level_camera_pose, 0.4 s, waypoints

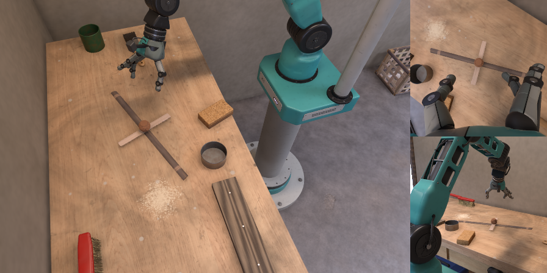R -177 619 638, -28 86 -42, -84 0 55, 80, tips 0 -48 122, 19 84 110, 0 46 124, -19 86 109. Camera 811, 0 82 58, 100 0 0
R456655410472586458416500555080t500500500i500500500m500500500r500500500

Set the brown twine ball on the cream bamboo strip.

done
